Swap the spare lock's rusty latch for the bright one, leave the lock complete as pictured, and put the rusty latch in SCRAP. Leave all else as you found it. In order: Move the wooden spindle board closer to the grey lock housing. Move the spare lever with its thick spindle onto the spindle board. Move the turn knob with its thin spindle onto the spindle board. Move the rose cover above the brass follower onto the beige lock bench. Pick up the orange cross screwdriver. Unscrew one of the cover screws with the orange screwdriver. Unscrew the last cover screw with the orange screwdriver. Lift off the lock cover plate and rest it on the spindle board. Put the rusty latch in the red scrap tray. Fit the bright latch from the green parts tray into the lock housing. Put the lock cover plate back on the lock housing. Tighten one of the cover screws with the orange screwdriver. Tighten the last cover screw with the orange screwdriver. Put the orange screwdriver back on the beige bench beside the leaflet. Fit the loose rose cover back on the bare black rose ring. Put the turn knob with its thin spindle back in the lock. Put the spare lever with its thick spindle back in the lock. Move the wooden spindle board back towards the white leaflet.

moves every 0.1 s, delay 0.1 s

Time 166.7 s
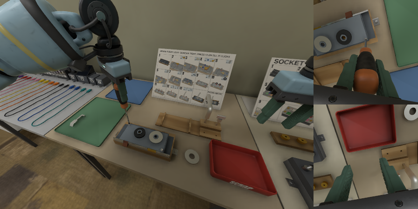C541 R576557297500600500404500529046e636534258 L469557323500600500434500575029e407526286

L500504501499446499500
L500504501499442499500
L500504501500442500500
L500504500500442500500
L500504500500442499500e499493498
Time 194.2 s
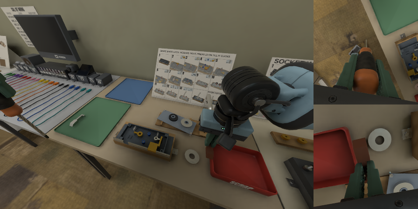C541 R546585296500600501404500529007e621540278 L421533291500600500584500555029e370513246

R546511489e535508455
R543514490e529507456
R532511493e520506466
R520507496e512504478
R509504498
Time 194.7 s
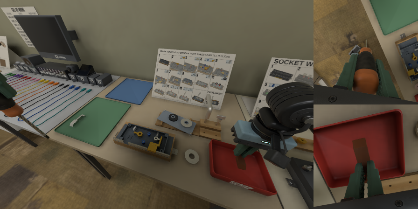C541 R569590291500600501404500529007e638543256 L421533291500600500584500555029e369513246

hold
hold
R500500500
R500501500
R500507500
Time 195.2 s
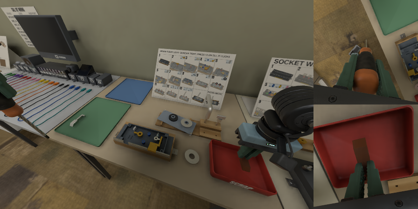C541 R571592291500600501404500529007e639544253 L421533291500600500584500555029e370513246

R499513499
R498518499
R498520499
R499517499
R500512499
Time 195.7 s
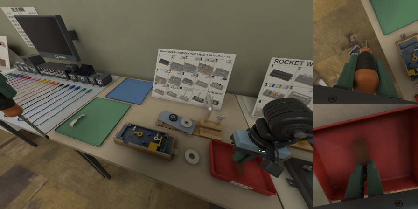C541 R570600290500600501404500529007e639546254 L421533291500600500584500555029e370513246

R500508500
R500505500
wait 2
R500500500
hold
R500500500500500500517
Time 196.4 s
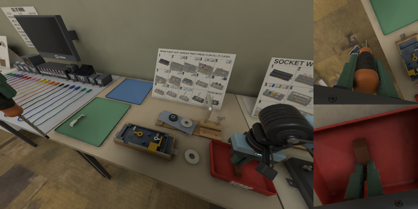C541 R570603290500600501404500529007e639548253 L421533291500600500584500555029e370513246

hold
hold
hold
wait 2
R500492500
R500483501
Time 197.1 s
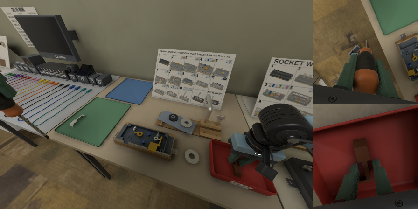C541 R570603290500600501404500529024e639548253 L421533291500600500584500555029e370513246

R497475502
R492472504500501500508
R479478512e484490528
R465488520500502500500e475491542
R457494524499503500500
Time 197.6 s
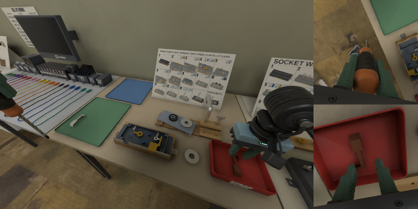C541 R566592293500600501404500530032e636544260 L421533291500600500584500555029e369513246

R454495526499503500500
R454494526500503500500
R453495526501503501500
R453495526501502501500e457492533
R454495526500502500500
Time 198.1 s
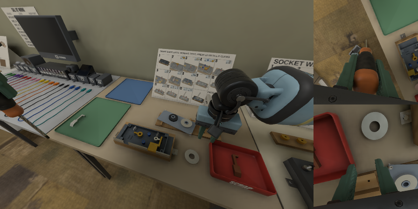C541 R541589306500600500406500535032e615542284 L421533291500600500584500555029e370513246

R454494527500503500500
R454495527501503501500
R453495527501503501500
R453495526
R453494526501502500500
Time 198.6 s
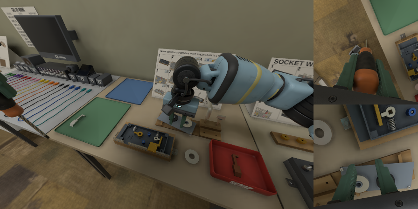C541 R516586320500600500408500540032e590539297 L421533291500600500584500555029e370513246

R454494527501503500500
R455495527501503501500
R458496525500503501500
R468497519
R479498513501501500500
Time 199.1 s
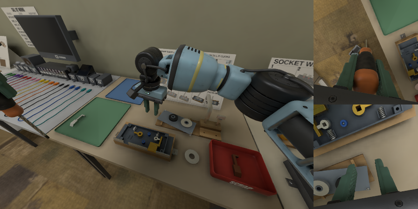C541 R491583334500600500410500544032e561537301 L421533291500600500584500555029e370513246

R491499507
hold
hold
hold
hold
